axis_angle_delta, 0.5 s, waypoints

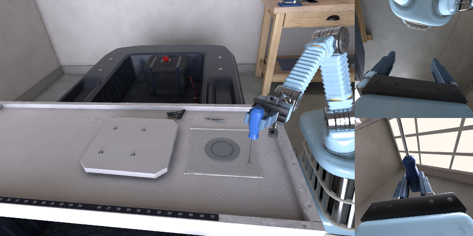R 451 -643 947, 80 -56 20, 57 82 -1, 29. L 311 -31 962, 0 0 -100, 0 100 0, 94. Camera 925 -758 1298, -80 -14 -59, -13 99 -7

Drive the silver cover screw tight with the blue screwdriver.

right position: -0.1 -0.1 -0.7; rotation: 0.02 0.02 -1.00 24.7; gripper: 0.0
left position: 0.1 -0.1 0.0
